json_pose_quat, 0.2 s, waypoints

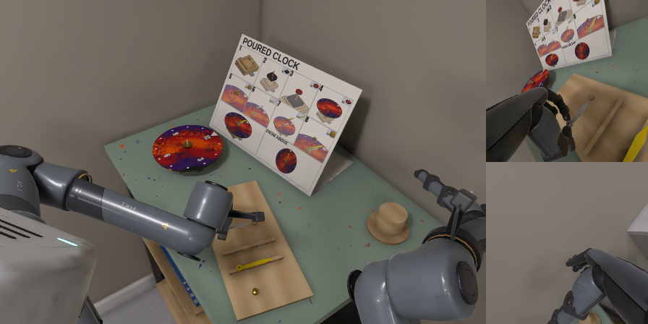R 636 -28 353, 67 73 -16, 70 -68 -21, 96, tips 17 -13 122, 29 106 123, 6 107 125, -18 107 121. L 445 325 59, -2 -2 -100, -62 -79 3, 2, tips 17 -32 107, 25 -56 109, 6 -45 65, -13 -42 58. Camera 129 -144 783, 46 57 -68, 77 -63 -1
{"right": {"position": [0.636, -0.028, 0.353], "rotation": [0.322, -0.726, -0.232, -0.561], "gripper": 0.096, "thumb": [0.017, -0.013, 0.122], "index": [0.029, 0.106, 0.123], "middle": [0.006, 0.107, 0.125], "ring": [-0.018, 0.107, 0.121]}, "left": {"position": [0.445, 0.325, 0.059], "rotation": [0.011, 0.945, -0.328, -0.007], "gripper": 0.002, "thumb": [0.017, -0.032, 0.107], "index": [0.025, -0.056, 0.109], "middle": [0.006, -0.045, 0.065], "ring": [-0.013, -0.042, 0.058]}}

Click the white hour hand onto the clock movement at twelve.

{"right": {"position": [0.636, -0.027, 0.353], "rotation": [0.326, -0.725, -0.234, -0.560]}, "left": {"position": [0.461, 0.374, 0.079], "rotation": [0.017, 0.953, -0.302, -0.015], "gripper": 0.001, "thumb": [0.018, -0.037, 0.105], "index": [0.025, -0.052, 0.107], "middle": [0.006, -0.044, 0.065]}}
